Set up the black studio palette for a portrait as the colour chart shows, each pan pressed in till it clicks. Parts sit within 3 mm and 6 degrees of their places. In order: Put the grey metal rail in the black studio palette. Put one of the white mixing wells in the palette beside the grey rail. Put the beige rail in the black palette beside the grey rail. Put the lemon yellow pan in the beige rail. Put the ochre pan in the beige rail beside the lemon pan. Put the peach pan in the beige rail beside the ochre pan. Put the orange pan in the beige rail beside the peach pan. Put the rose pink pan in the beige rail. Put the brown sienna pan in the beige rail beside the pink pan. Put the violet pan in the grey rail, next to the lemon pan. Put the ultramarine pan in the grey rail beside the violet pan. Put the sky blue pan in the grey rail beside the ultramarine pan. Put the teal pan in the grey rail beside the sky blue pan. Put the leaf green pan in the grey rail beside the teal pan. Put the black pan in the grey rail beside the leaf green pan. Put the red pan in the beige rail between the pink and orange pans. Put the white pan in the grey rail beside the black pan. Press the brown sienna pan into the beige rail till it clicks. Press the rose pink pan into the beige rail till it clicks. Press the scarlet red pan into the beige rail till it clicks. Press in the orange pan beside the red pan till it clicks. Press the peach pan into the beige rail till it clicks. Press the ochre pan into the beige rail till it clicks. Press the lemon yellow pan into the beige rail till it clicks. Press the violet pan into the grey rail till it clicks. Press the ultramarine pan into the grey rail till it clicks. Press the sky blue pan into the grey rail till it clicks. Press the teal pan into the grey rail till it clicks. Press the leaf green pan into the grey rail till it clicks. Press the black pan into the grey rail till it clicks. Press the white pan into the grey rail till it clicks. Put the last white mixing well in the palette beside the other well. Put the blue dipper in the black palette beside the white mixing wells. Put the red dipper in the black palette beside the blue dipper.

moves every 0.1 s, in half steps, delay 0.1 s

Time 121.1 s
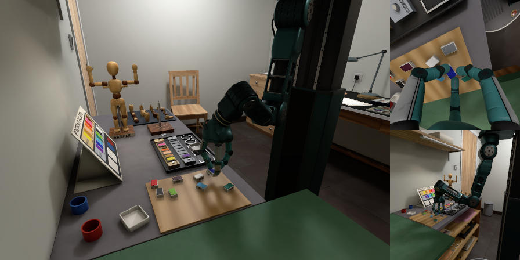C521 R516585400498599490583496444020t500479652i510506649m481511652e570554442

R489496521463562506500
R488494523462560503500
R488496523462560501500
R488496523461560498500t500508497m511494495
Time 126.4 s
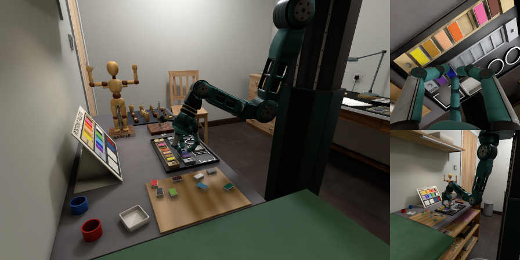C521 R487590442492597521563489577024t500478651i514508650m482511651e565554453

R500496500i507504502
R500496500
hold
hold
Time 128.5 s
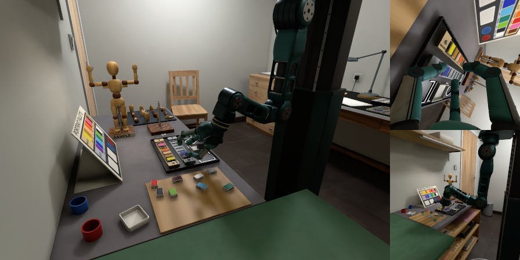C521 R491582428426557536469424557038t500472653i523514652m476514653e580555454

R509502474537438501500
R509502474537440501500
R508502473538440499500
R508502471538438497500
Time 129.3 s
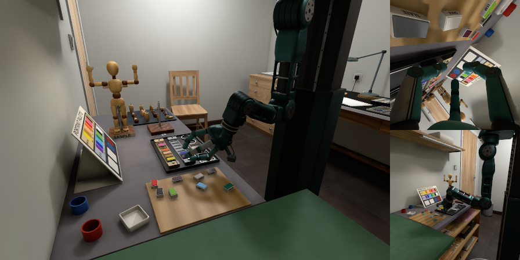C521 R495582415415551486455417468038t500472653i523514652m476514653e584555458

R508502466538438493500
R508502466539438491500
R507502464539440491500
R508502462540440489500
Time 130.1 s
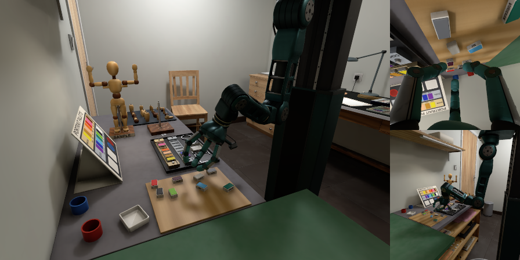C521 R499584399451578461502456410038t500472653i523514652m476514653e572554446

R511504450538446484500
R511504450535450485500
R510502456529460489500
R508502466521472492500
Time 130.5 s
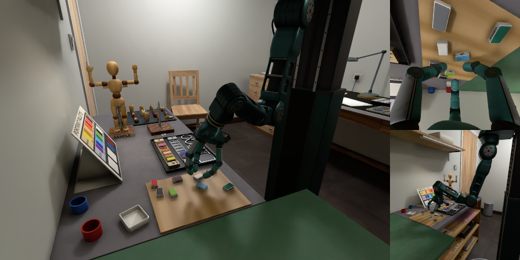C521 R501585390473591469532478408038t500472653i523514652m476514653e564551436

R505502483511486494500
hold
R500500500
hold
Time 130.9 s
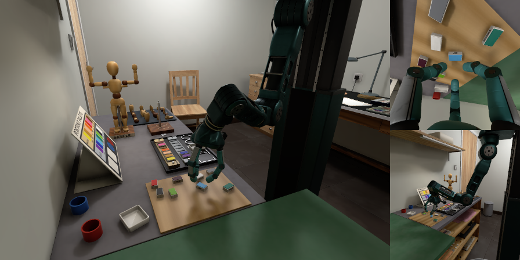C521 R502585386479594474540484410038t500472653i523514652m476514653e562550433

hold
R502518501
R502534501t500503500i498499500m503498500
R502534501t500505500i496498500m505497500
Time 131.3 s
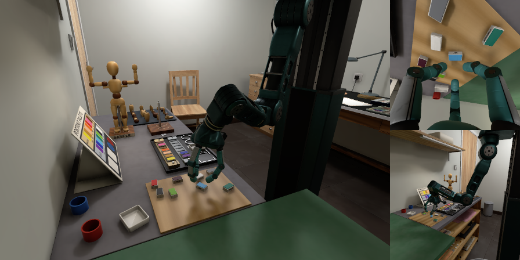C521 R503587386479594474540483410038t500473653i523514652m476514653e563550434

R500520500t500505500m505497500
R500508500t500505500i496498500m505497500
Rt500505500i496498501m504498500
Rt500502500i499500500m501499499
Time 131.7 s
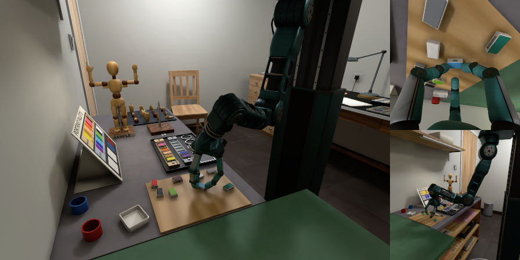C521 R503591386479594473540483410028t500478653i520512652m481511653e563551434

Rt500503499i496498498m504497498
Rt500506497i492495496m508495496
Rt500505497i492496496m507496497
hold
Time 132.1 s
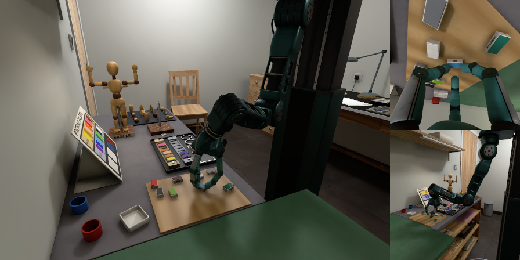C521 R503591386479594473540483410021t500480652i520511653m488507650e563551434

hold
hold
R499484502i492495496
R498468506500496500500t500506497
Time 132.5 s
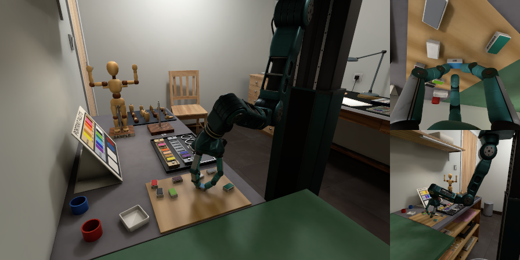C521 R503591386479594473540483410019t500480652i519511652m490506649e563551434

R492462523499484502500
R486470546500470500500m501499499
R477478577500456500500i491495496
R469482600500448500500t500507498
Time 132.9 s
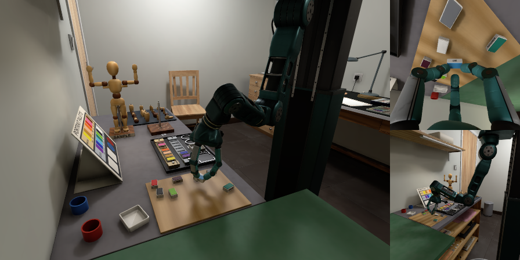C521 R501584393483594470552483417019t500479652i519511652m491505649e564552439

R465488611500448500500t500508497i490494495m501499499
R464492613502448501500m502499499
R467498612502448501500
R467502612502448501500
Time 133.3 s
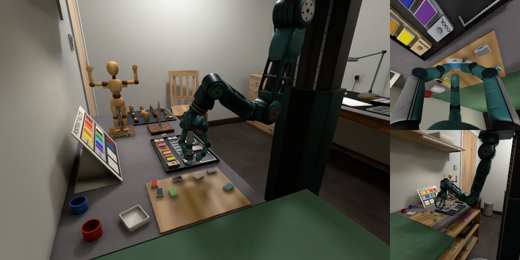C521 R494582415495594466579483441018t500479652i519511652m492504648e565553449

R466506614502446501500
R465508609502446501500
R472514590502452501500
R478518567501460503500
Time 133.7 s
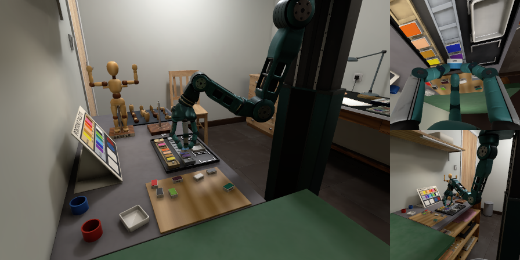C521 R488583437508594467595483474017t500479652i519511652m493504648e560552455

R490524539502474501500
R495524515502486501500
R501516503
hold
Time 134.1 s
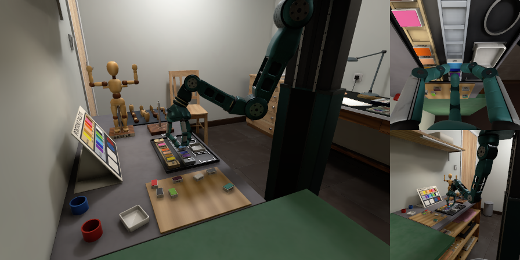C521 R486588444513594469598483491017t500479652i519511652m493504648e558552457

hold
R501500498
hold
hold
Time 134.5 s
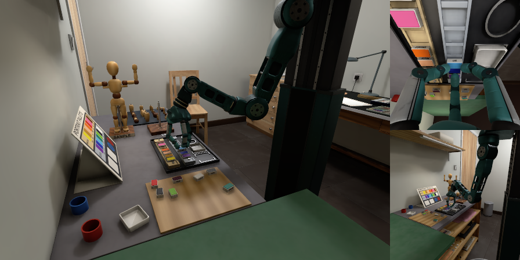C521 R486588444513594469598484490017t500479652i519511652m493504648e558552457

R500500500
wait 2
R500502500
R500506500500498500500
R500508500
R500508500
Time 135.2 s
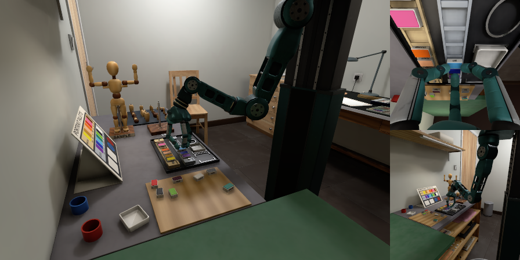C521 R486589444513594469598484491017t500479652i519511652m493504648e559552457

R500508500
R500508500
R500504500t500505498i493496497m496502502
R500500500t500498500i499500499m489506504
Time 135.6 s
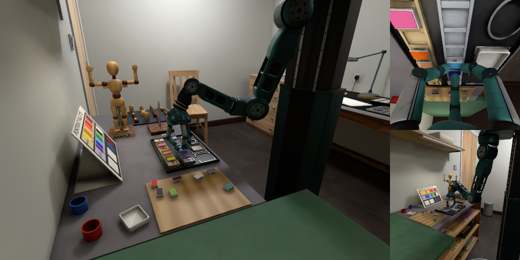C521 R486590444513594469598484491017t500480652i519511652m493504648e559552457

R500498500t500494500i504502500m485509504
Rt500493500i505503500m487507503
R500496500
hold
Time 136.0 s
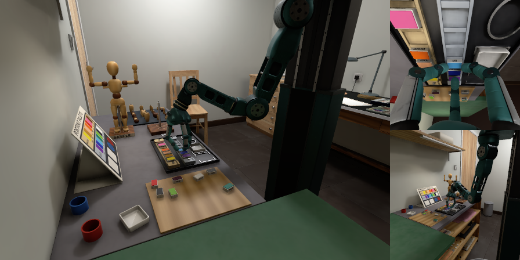C521 R486590444513594469598483491035t500473652i522513652m479512652e559552457

hold
hold
R500476500494506498500
R499454497489516495500
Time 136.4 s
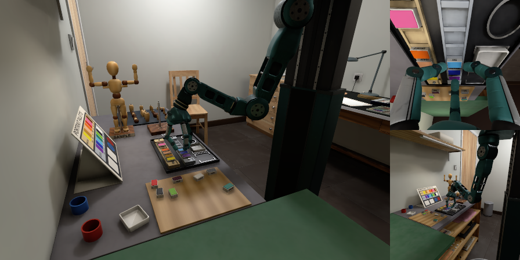C521 R486589444513594469598484491038t500472652i524514652m477513652e559552457

R499442493478532490500
R502446486467548486500
R502452481459558484500
R504460476458560482500
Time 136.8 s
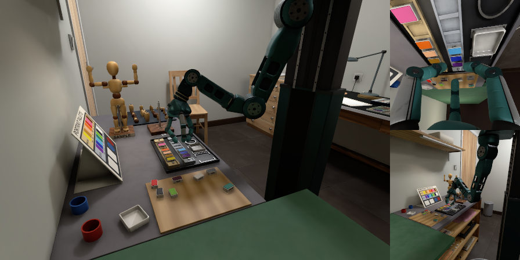C521 R486578442509586450592473470038t500472652i524514652m477513652e557552459

R504470471458560482500
R505476469460560481500
R506480466460560481500
R510482463460560481500
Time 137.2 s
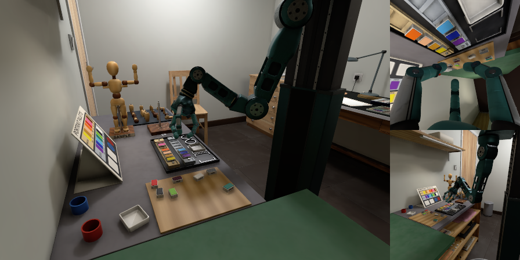C521 R486571435492568427568450446038t500472652i524514652m477513652e562553459

R510486461460560481500
R512486462460562481500
R513488460460562481500
R516490459460562481500
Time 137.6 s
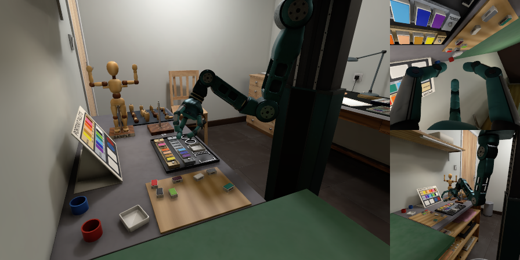C521 R487568428469551420539430440038t500472652i524514652m477513652e571555457

R517492457460560481500
R519494456461560479500
R521496457461560479500
R522496459463560480500
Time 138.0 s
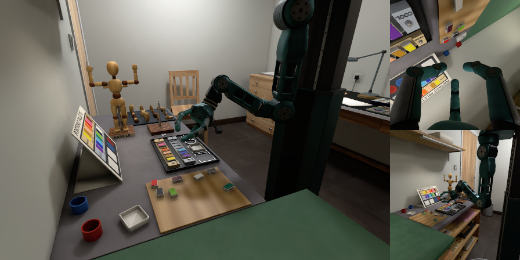C521 R491566419439535429500410456038t500472652i524514652m477513652e588555457

R523496462463558480500
R523498462465556480500
R523500462466554479500
R525500463468554479500
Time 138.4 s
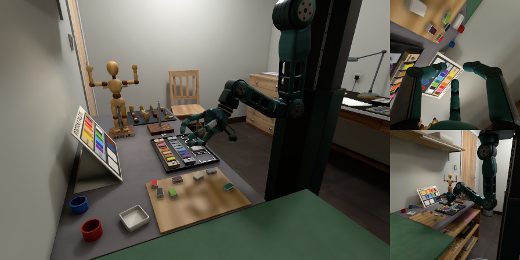C521 R495565411418530451474405484038t500472652i524514652m477513652e594554462

R527502464466554479500
R527502464466556479500
R529504464466556479500
R530504465465560476500
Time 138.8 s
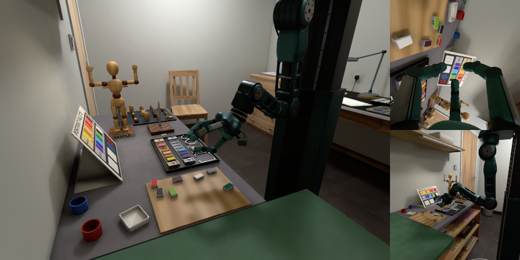C521 R500565404409534477461410519038t500472652i524514652m477513652e588555463

R532508466463560475500
R532508466463562475500
R533510469464560473500
R534510471464560473500
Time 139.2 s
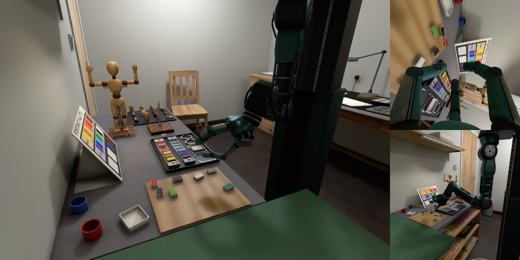C521 R507567398412547506464426556038t500472652i524514652m477513652e581555454

R535514476464562473500
R532516477464562473500
R531518479464560471500
R530522480464560471500
